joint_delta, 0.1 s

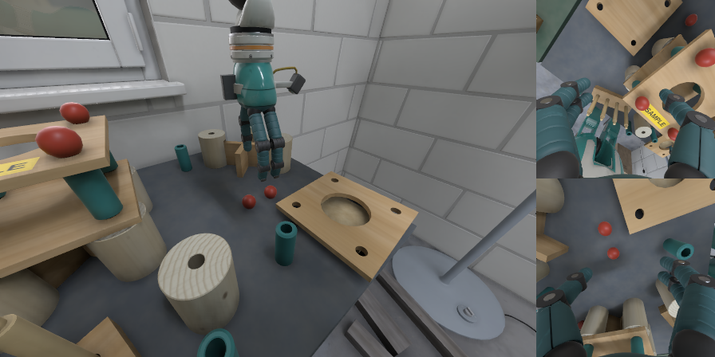R joints 75 76 -72 120 86 -79 -97, 392 -261 152, 0 -1 -100, -93 38 0, 94, tips 0 -56 145, 12 55 147, -12 55 147. L joints 110 60 -89 89 -72 84 -4, 511 182 296, 0 0 -100, 58 -81 1, 96, tips 0 57 146, 12 -56 147, -12 -55 147. Torso joints 474. Base. Head -46 34. Camera 169 -63 305, 58 -59 -57, -72 -70 0

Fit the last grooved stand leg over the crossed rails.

R515448500561484477544501t500499501i500500500m500500500 L501501501501500500501500t500500500i500500500m500499500 B500500500
